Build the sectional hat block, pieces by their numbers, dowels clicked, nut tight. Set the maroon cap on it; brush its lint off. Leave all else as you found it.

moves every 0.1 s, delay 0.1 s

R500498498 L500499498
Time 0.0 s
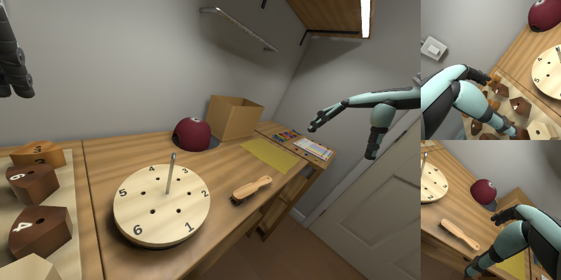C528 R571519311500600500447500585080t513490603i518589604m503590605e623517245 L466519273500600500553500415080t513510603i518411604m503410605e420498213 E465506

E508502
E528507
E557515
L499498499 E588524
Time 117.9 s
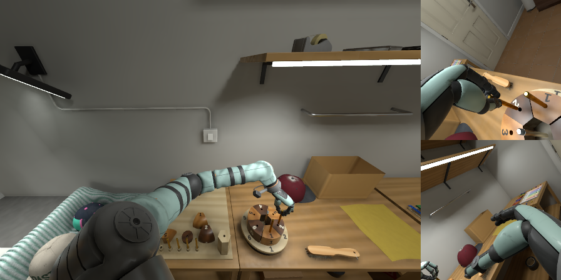C529 R605620233476502597597494524080t513490603i518589604m503590605e537623138 L572641340505600499413505549000t512468604i517455605m503454605e480600339 E546528

L499507499
L499507499
L499507499
hold
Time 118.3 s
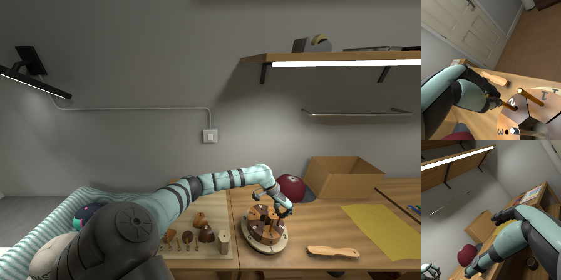C529 R605620233476502597597494524080t513490603i518589604m503590605e537623138 L572644340505600499413505549000t513467605i518456606m503455605e480601339 E546528

L499503500
hold
hold
L500494500
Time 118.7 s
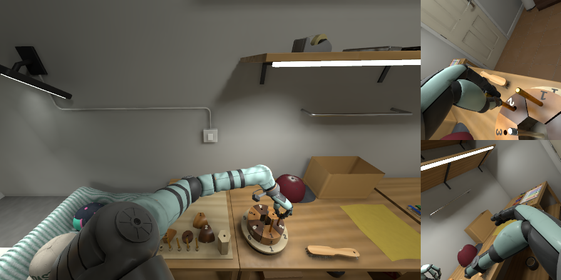C529 R605620233476502597597494524080t513490603i518589604m503590605e537623139 L572645340505600499413505549000t513466605i518456606m503455604e480602338 E546528

L500488500
L500489500
hold
hold
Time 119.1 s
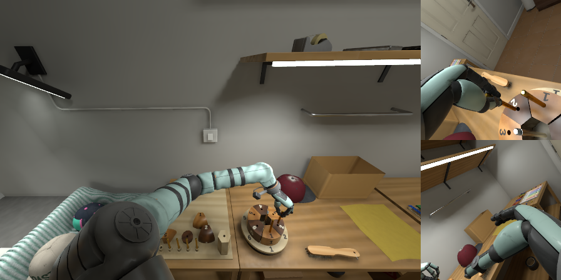C529 R605620233476502597597494525080t513490603i518589604m503590605e537623138 L572642340505600499413505549000t513467605i518456606m503454605e480600339 E546528

hold
L499502498t498497498
L499506496
L499506497
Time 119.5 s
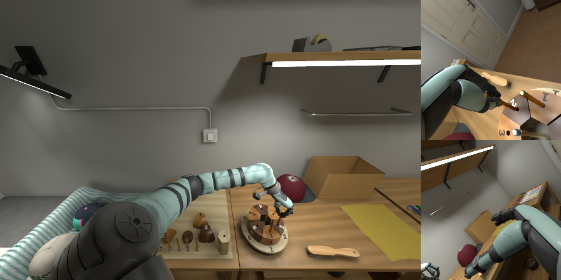C529 R605620233476502597597494525080t513490603i518589604m503590605e537623138 L572643340505600499413505549000t513467604i518456606m503454605e480601339 E546528

L499506499
L499506500
L499506499
L499505500
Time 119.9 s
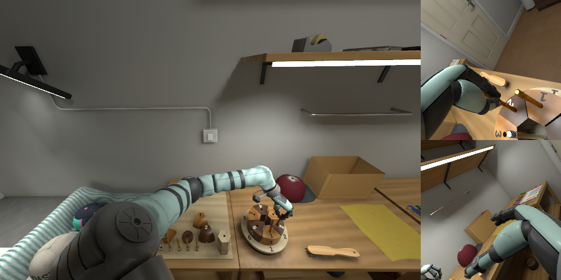C529 R605620233476502597597494524080t513490603i518589604m503590605e537623138 L572646340505600499413505549000t512466603i518456605m503454605e480602338 E546528

hold
hold
hold
L498494500t500498500
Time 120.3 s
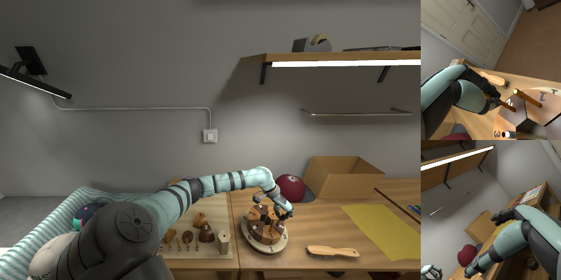C529 R605620233476502597597494524080t513490603i518589604m503590605e537623139 L572646340505600499413505549000t512466603i518456605m503454605e480603338 E546528

L498487500
L499489500
hold
hold
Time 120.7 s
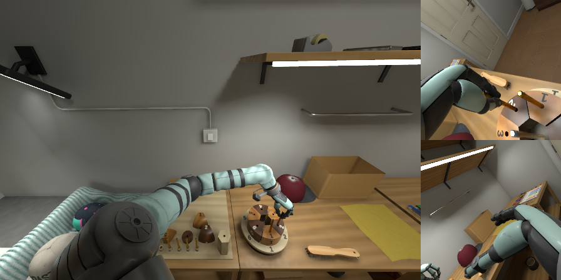C529 R605620233476502597597494525080t513490603i518589604m503590605e537623138 L572643339505600499413505549000t512467604i518456605m503454605e480601338 E546528

L502501499
L503505500
L502507500
L500506500
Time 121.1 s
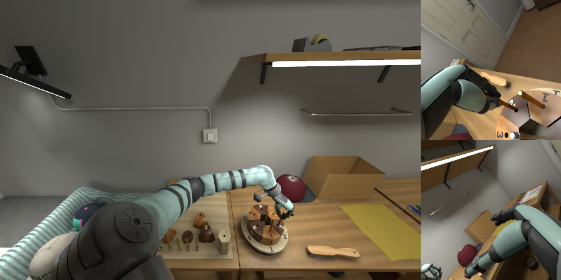C529 R605620233476502597597494524080t513490603i518589604m503590605e537623138 L573645340505600499413505549000t512467604i518456605m503454605e481602338 E546528

L499506500
L499507499
L499505499
hold
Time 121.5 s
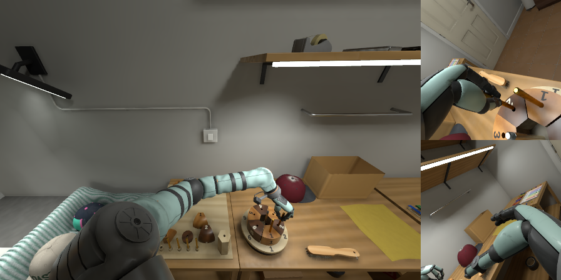C529 R605620233476502597597494524080t513490603i518589604m503590605e537623139 L573648340505600499413505549000t513467604i518456605m503454605e482603337 E546528

hold
hold
L499497500
L499494500499500500500
L499495501497500499500
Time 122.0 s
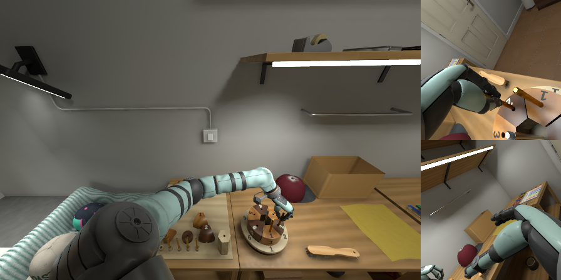C529 R605620233476502597597494524080t513490603i518589604m503590605e537623138 L573647340505600499413505549000t513467604i518456605m503454605e481603337 E546528

L498497502496500499500
L497498502496500499500
L497499502496500499500
hold
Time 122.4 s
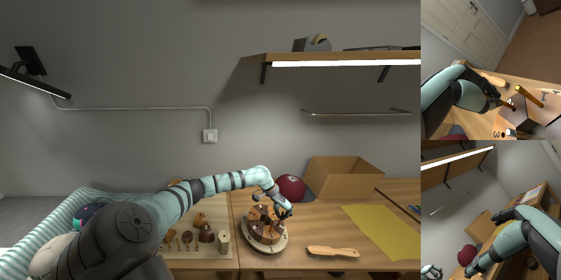C529 R605620233476502597597494525080t513490603i518589604m503590605e537623138 L572647340506600493413509549000t513467604i518456605m503454605e481603337 E546528

L499498500
hold
hold
L499499501
L499500502
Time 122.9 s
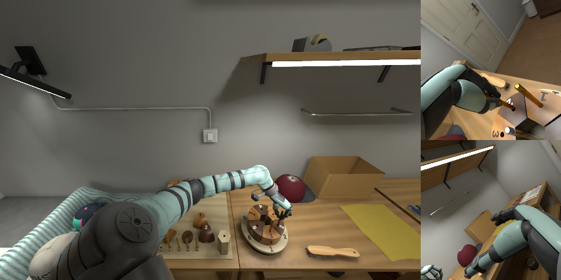C529 R605620233476502597597494524080t513490603i518589604m503590605e537623138 L572647341507599491413510549000t513467604i518456605m503454605e481603337 E546528

hold
hold
L499501500
L499503500
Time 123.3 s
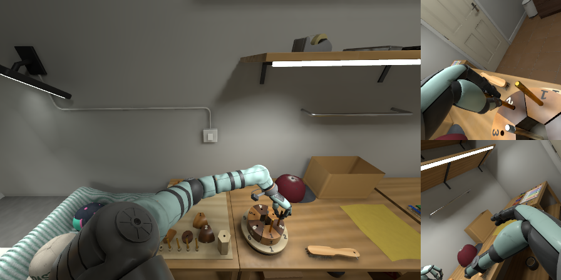C529 R605620233476502597597494524080t513490603i518589604m503590605e537623138 L572647341507599491413510549000t513467604i518456605m503454605e481603337 E546528

L499503499
L499503499
L499504499
L499504500
